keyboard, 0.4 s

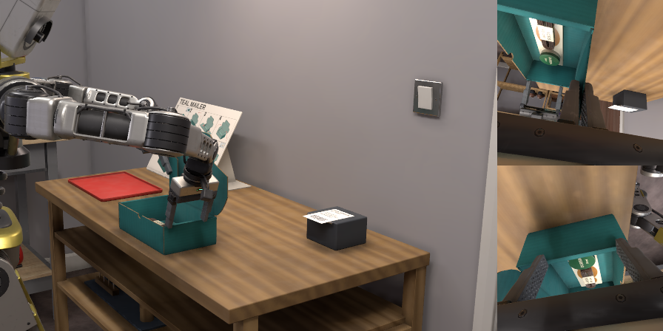R -149 535 1673, -21 93 29, -81 -1 -58, 92. L -215 467 1921, 38 74 -55, 82 0 57, 5. Base. Camera 1423, 0 23 97, 100 -1 0

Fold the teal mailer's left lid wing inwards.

R> d47 r50 s30 i9 j6 x74 L> a1 f1 x4
